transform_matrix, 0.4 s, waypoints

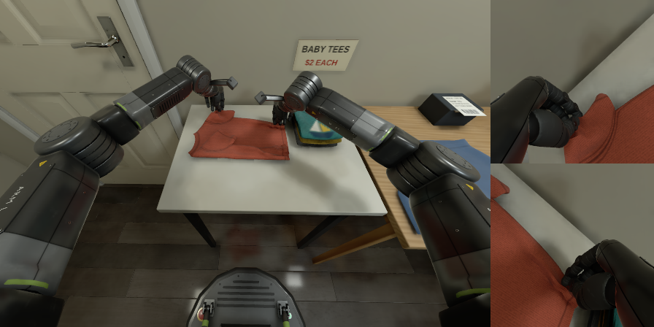R 674 -112 808, 3 0 -100, 100 7 3, 0, tips 14 56 117, 23 54 125, 3 50 123, -12 49 122, -28 52 109. L 740 114 816, 3 0 -100, -99 17 -3, 0, tips 16 -51 120, 23 -58 126, 3 -54 125, -13 -49 122, -28 -51 109. Base. Camera 169 1 1238, 59 1 -81, 1 -100 0
right matrix: -0.073 0.997 0.025 0.674 0.997 0.073 0.001 -0.112 0.000 0.025 -1.000 0.808; gripper: 0.000; thumb: 0.014 0.056 0.117; index: 0.023 0.054 0.125; middle: 0.003 0.050 0.123; ring: -0.012 0.049 0.122; little: -0.028 0.052 0.109
left matrix: -0.166 -0.986 0.026 0.740 -0.986 0.166 -0.003 0.114 -0.001 -0.026 -1.000 0.816; gripper: 0.000; thumb: 0.016 -0.051 0.120; index: 0.023 -0.058 0.126; middle: 0.003 -0.054 0.125; ring: -0.013 -0.049 0.122; little: -0.028 -0.051 0.109
base: 0.000 0.000 0.000

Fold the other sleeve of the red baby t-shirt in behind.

right matrix: -0.073 0.995 0.065 0.672 0.997 0.073 0.002 -0.112 -0.003 0.065 -0.998 0.817; thumb: 0.020 0.075 0.104; index: 0.019 0.033 0.115; middle: 0.004 0.045 0.120
left matrix: -0.158 -0.986 0.061 0.729 -0.988 0.157 -0.013 0.114 0.003 -0.062 -0.998 0.830; thumb: 0.020 -0.076 0.104; index: 0.020 -0.033 0.115; middle: 0.004 -0.045 0.120
